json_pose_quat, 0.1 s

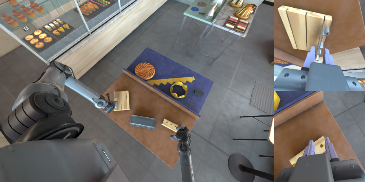R 528 -175 128, 53 -5 -85, -10 -99 0, 32. L 220 396 124, 26 36 -90, -81 59 0, 26. Base. Camera 199 45 1022, 27 31 -91, 75 -66 0
{"right": {"position": [0.528, -0.175, 0.128], "rotation": [0.014, 0.960, -0.049, 0.277], "gripper": 0.032}, "left": {"position": [0.220, 0.396, 0.124], "rotation": [0.203, -0.442, 0.868, 0.103], "gripper": 0.026}, "base": [0.000, 0.000, 0.000]}

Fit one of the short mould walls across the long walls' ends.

{"right": {"position": [0.528, -0.176, 0.128]}, "left": {"position": [0.220, 0.396, 0.110], "rotation": [0.203, -0.441, 0.868, 0.103]}}
